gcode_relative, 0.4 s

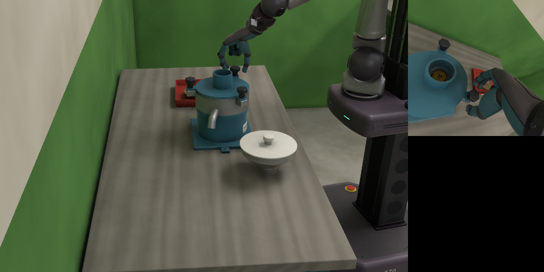R 513 -16 194, -1 0 -100, 76 -65 -1, 48, tips 15 15 125, 23 79 126, 6 78 125, -10 41 66, -21 39 59. Base. Camera 996 1455 784, -22 -85 -48, -97 25 0

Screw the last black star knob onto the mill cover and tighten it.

G91 G1 X-0.6 Y-0.3 Z-0.3 A0.4 B-0.2 C17.3 S47.6
